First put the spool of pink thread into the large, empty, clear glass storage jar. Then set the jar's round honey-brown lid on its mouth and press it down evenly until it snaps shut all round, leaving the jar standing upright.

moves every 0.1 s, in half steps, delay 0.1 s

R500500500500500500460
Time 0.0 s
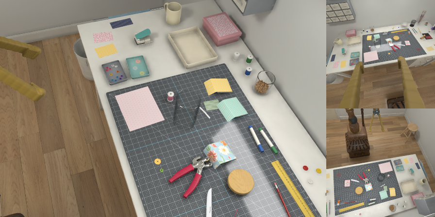C555 R426672396564575516529496404140

R512506507500500500460
R530516520500500500460
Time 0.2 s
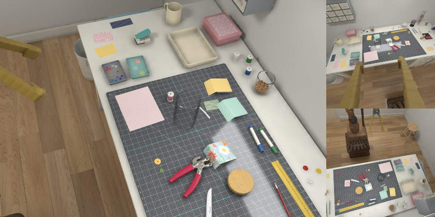C555 R426672396564575516529496404140

R550530533501502503500
R566542545501502503460
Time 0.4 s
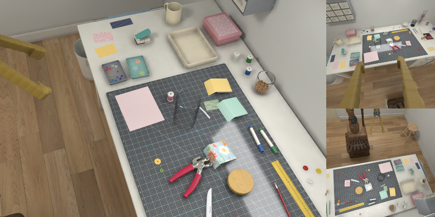C555 R430674399564575516529496404131

R577546551502502501460
R580546553502502501460
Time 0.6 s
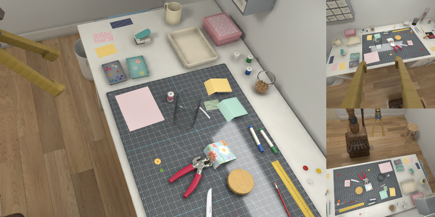C555 R438679404563576516528497404114

R580546553503500499460
R580546553501500498460
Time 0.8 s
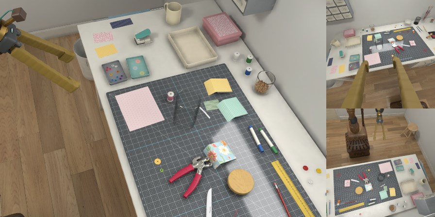C555 R445683408562577515527497404101

R578546552501502498460
R578546552502502501467
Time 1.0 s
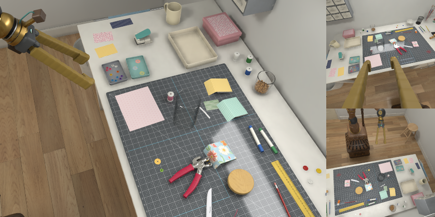C555 R453688414562577515527497404083

R579546555
R580546553503500499500
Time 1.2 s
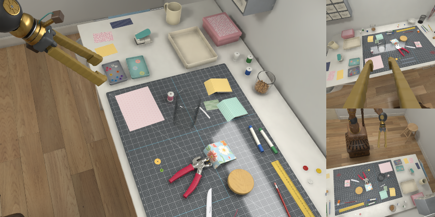C555 R462694420561578515526498404065

R578546552503502499500
R578546552502502501500
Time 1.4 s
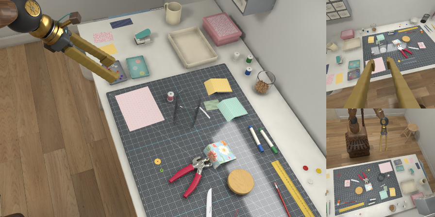C555 R471699426560578515526498403050

R580546553
R580546553502500501500
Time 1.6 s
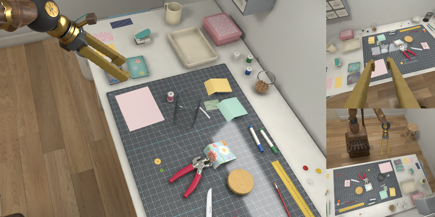C555 R479704431560579514525499403050

R577546554501500505500
R577548554498498515500
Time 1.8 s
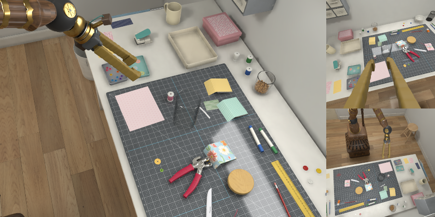C555 R488709437559580514525499403050

R578548552495498520500
R578548552494498522500
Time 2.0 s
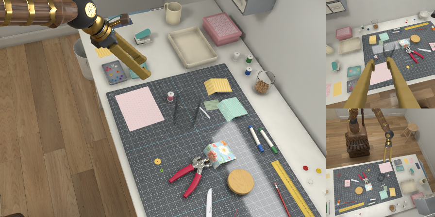C555 R498716444552584513525499403050

R578548552494496522500
R577550551495496523500
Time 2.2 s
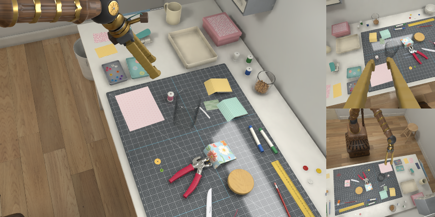C555 R505720449546588511526499403050

R570558547496498521500
R563566543495498520500
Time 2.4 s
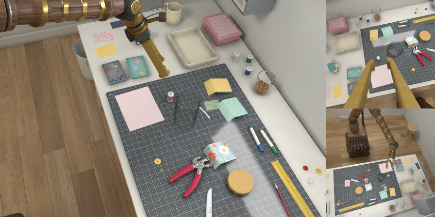C555 R513725454538592509527499404050

R552576538495496520500
R543588529495496523500
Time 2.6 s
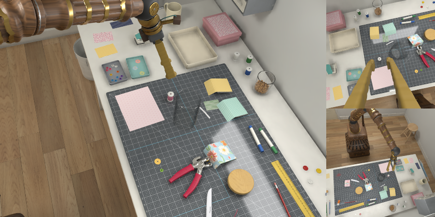C555 R520732459530595507528499404050

R531598519495498523500
R516604512494498522500
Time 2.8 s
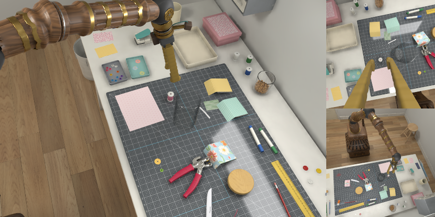C555 R526744463518598505529499404050

R506596506495498520500
R502584501496498519500
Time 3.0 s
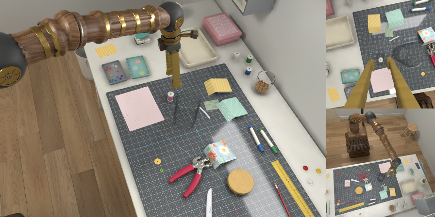C555 R527753464512599503530499405050

R500564500498498515500
R498544499498498511500
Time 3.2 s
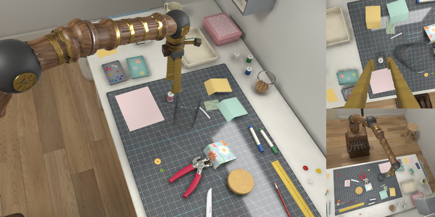C555 R527762464505600501531499405050

R498524499
hold
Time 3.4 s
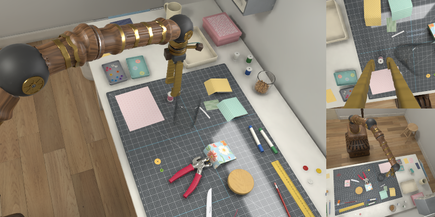C555 R527768464500600500531500405050

R500502500
hold
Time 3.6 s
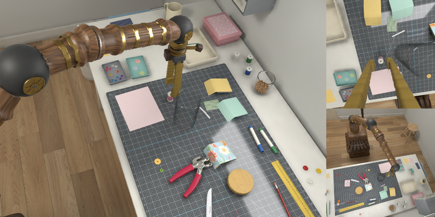C555 R527769464500600500531500405050

hold
R497520498
R495542497
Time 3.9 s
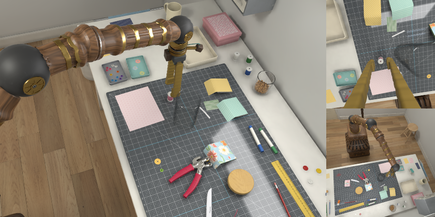C555 R527769464500600500531500405050

R494556499
R496556500
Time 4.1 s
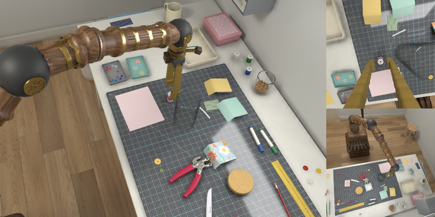C555 R527772464500600500531500405050

R498548499
R501530498
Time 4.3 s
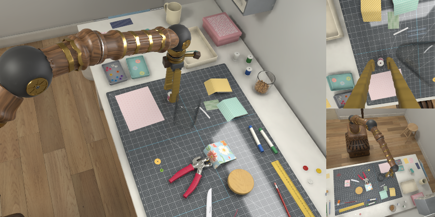C555 R526780464500600500531500405050

R500514500
hold
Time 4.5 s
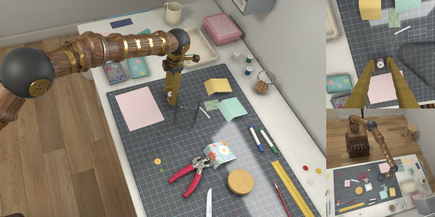C555 R526784463500600500531500405050

R500500500
hold
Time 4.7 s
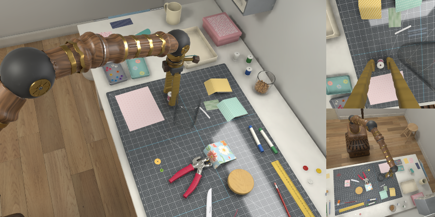C555 R526784464500600500531500405050

R500500500500500500469
hold
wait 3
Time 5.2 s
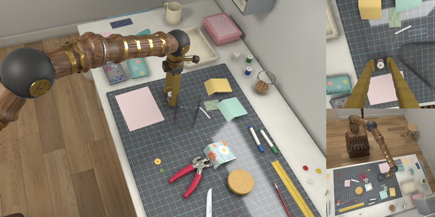C555 R526784464500600500531500405049

hold
hold
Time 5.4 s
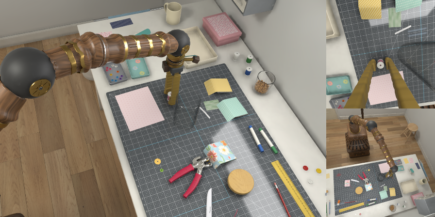C555 R526784464500600500531500405039

hold
hold
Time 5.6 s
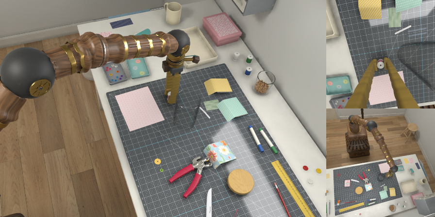C555 R526784464500600500531500405024

hold
R500494500500500500493
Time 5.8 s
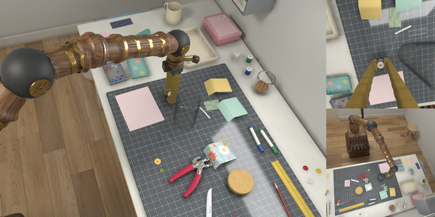C555 R526784464500600500531500405024

R500474500500502500504
R500450500
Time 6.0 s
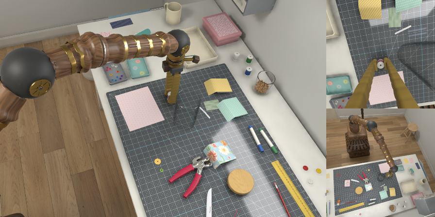C555 R526784464500600500531500405023

R498424499500504500500
R500406500499504502500
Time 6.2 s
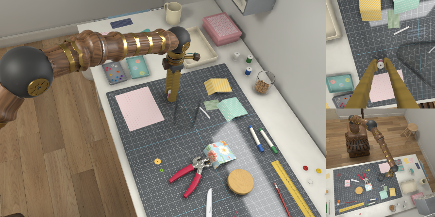C555 R526779464500600500531500405023

R500398500499504502500
R501400498499504502500
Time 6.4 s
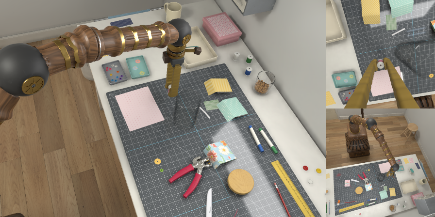C555 R526769464501600500529500404023

R503398490500506500500
R510404480
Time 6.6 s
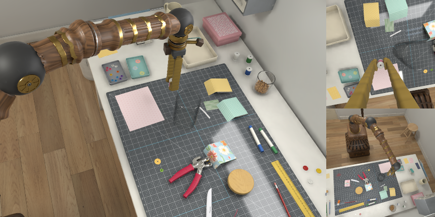C555 R526758464500600500527500404023

R521416461499504502500
R531434441499506502500
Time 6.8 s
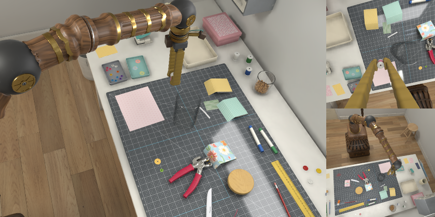C555 R527747461500600500526500403023

R539462423
R545482415500504500500
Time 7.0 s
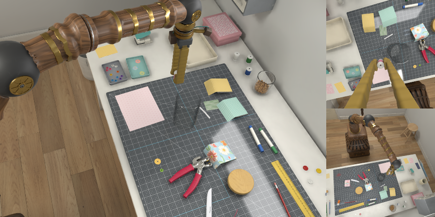C555 R530740455500600500524500403023

R539498423498504499500
R533502438498504499500
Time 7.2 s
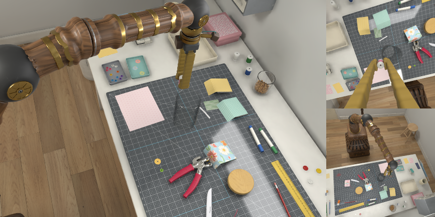C555 R535738446500600501522501403023

R525504455
R516504470
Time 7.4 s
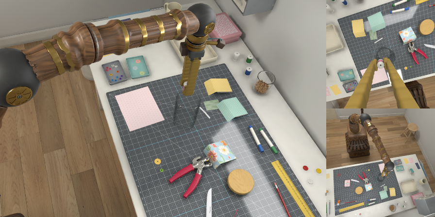C555 R539738439500600500521500402023

R507502485
hold
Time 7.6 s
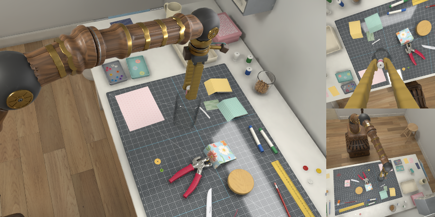C555 R541739436500600500520500402023

hold
hold
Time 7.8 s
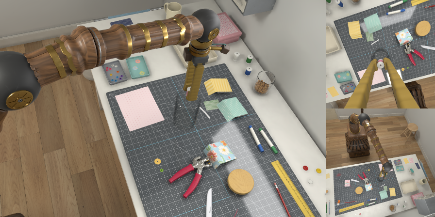C555 R541739435500600500521500402023

R500518500
R498540499
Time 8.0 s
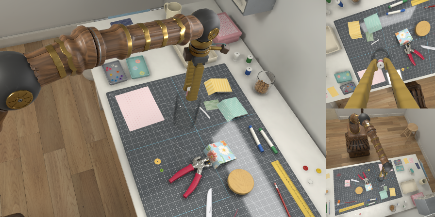C555 R541739435500600500521500402023

R497564501
R500578500
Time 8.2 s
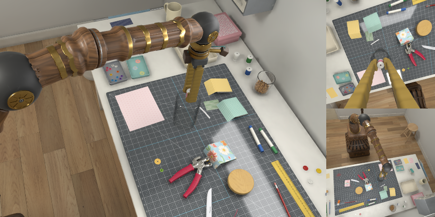C555 R541743435500600500521500402023

R500592500
R500594500
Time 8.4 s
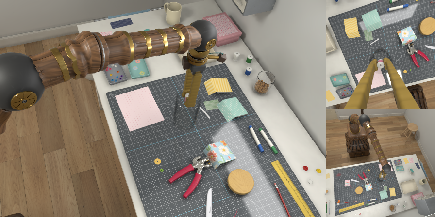C555 R541752435500600499521500402023

R500596500
R500592500
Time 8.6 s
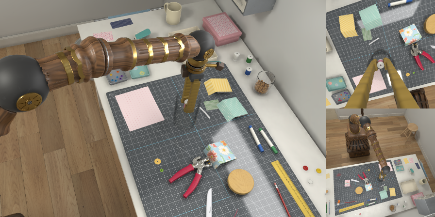C555 R541762435500600500521500402023

R500576500
R498560499
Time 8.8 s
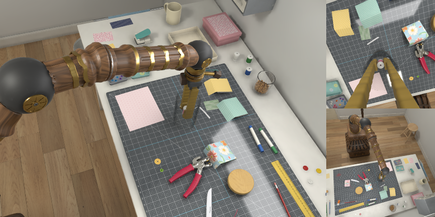C555 R541770435500600499521500402023

R500542500
R500524500
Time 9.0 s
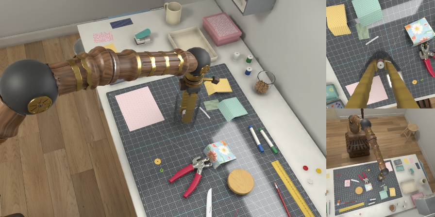C555 R541780435500600500521500402023

hold
hold
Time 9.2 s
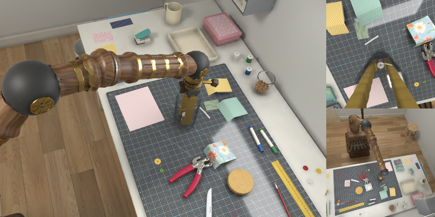C555 R541783435500600500521500402023

hold
R500500500
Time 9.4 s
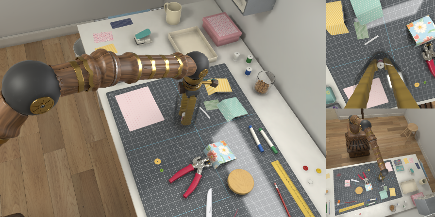C555 R541783435500600500521500402023

R500500500500502500510
R500500500500502500509
R500498500500500500500
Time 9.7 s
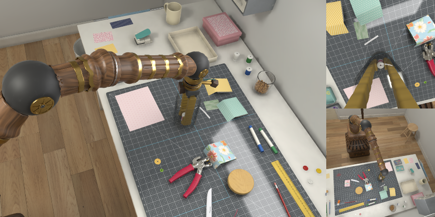C555 R541783435500600500520500402023

hold
hold
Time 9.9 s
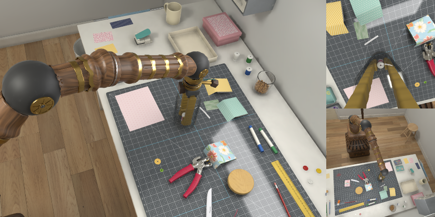C555 R541783435500600500520500402029

hold
R498496499
R498478499
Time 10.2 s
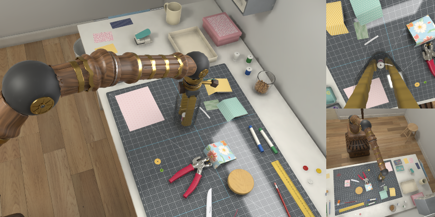C555 R541783435500600500520500402032

R500454500
R502428501
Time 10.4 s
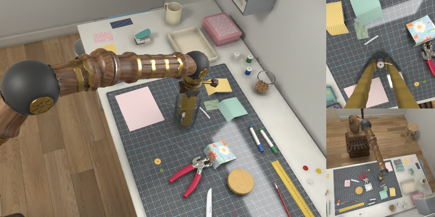C555 R541781435500600500520500402032

R500412500
R500404500
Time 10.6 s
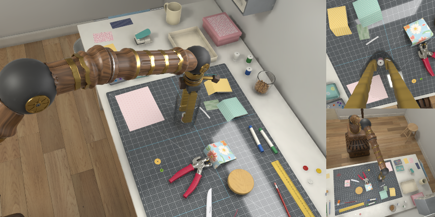C555 R541774435500600500520500402032

R500402500
R500404500
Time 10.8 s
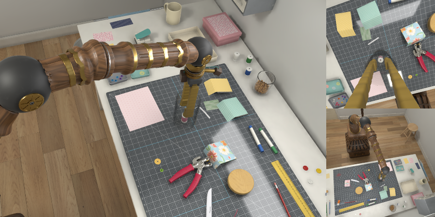C555 R541763435500600500520500402032

R501408498
R507418492
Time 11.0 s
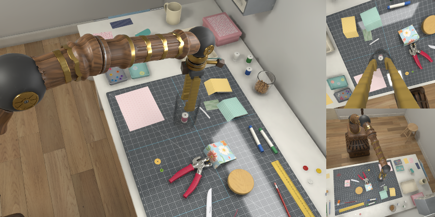C555 R541753435500600500520500402032

R511436486
R507466488
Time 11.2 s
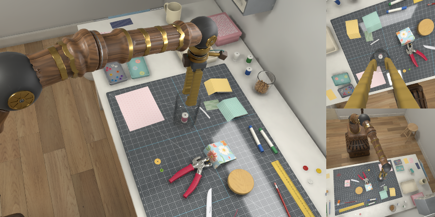C555 R541745435500600500520500402032

R502488497
hold
